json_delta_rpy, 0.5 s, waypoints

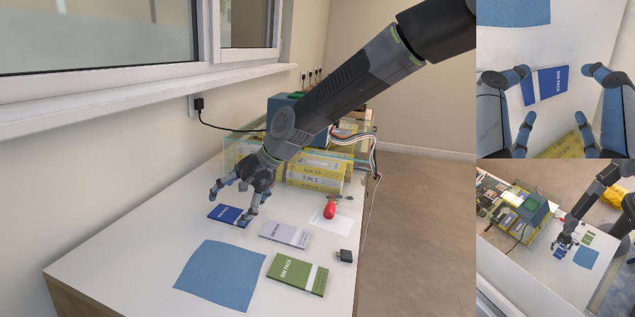R 664 185 54, 38 38 -85, 92 -7 38, 111, tips 0 -63 147, 64 0 147, 0 64 147, -64 0 147. Camera 87 384 424, 87 -31 -38, -33 -94 1

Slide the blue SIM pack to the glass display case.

{"arm": {"position": {"x": 2.5, "y": 1.2, "z": -22.0}, "grip": 0.68, "thumb": {"thumb_x": 0.0, "thumb_y": 5.0, "thumb_z": 0.0}, "index": {"index_x": -4.0, "index_y": 0.0, "index_z": 0.0}, "middle": {"middle_x": 0.0, "middle_y": -4.0, "middle_z": 0.0}, "ring": {"ring_x": 4.0, "ring_y": 0.0, "ring_z": 0.0}}}
